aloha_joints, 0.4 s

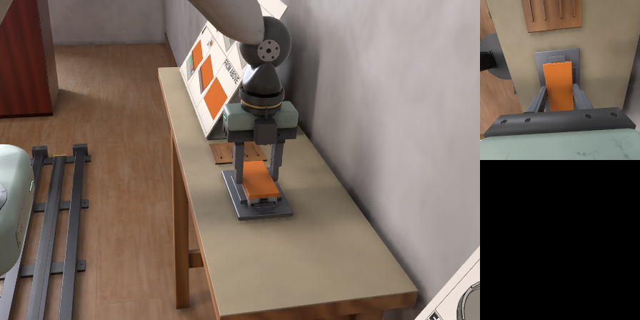R joints 5 26 -1 107 1 47 84, 527 -46 39, 0 1 -100, 100 -1 0, 49. Torso joints 430. Camera 314 -806 490, 21 86 -47, 98 -21 4
[0.089, 0.461, -0.013, 1.871, 0.022, 0.812, 1.464, 0.45, 0.430]

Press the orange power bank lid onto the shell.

[0.084, 0.473, -0.016, 1.881, 0.020, 0.785, 1.468, 0.37, 0.430]
